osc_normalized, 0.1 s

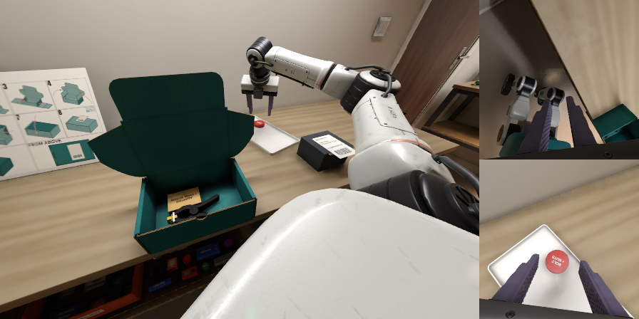R 491 -644 82, 21 -45 -87, -90 -43 0, 70. L 475 268 151, -18 -43 -88, 66 -72 21, 26. Base. Head -50 39. Camera 125 -66 358, 50 -60 -63, -77 -64 0

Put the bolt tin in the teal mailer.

[0.008, -0.016, -0.043, 0.000, 0.000, 0.000, -0.09, 0.000, 0.000, 0.000, 0.000, 0.000, 0.000, 0.59, 0.000, 0.000, 0.000, 0.000, 0.000]
